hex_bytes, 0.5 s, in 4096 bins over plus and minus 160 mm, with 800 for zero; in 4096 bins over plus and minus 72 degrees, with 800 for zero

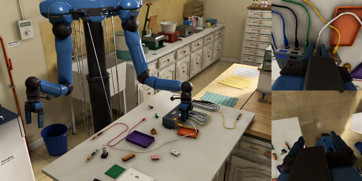R -578 736 1249, -7 98 -21, -84 6 55, 94. L 286 876 1489, -1 100 1, -60 0 -80, 28. Base. Camera 918, -1 41 91, 100 3 0

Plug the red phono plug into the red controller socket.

8008008008008008000004CA94350E802805A57B4E800800800
